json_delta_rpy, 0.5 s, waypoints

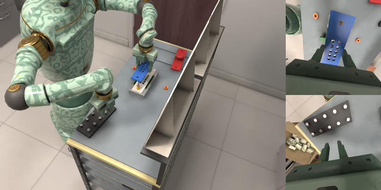R 486 -310 128, 0 0 -100, 29 96 0, 27. L 520 12 130, 0 0 -100, 100 -1 0, 55. Base. Camera 845 -808 984, -23 59 -77, 91 41 4

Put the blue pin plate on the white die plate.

{"right": {"position": {"x": -0.2, "y": 0.2, "z": 0.2}}, "left": {"position": {"x": 6.6, "y": -0.2, "z": -10.1}, "rotation": {"roll": 0.0, "pitch": 0.0, "yaw": 0.5}, "grip": 0.44}}
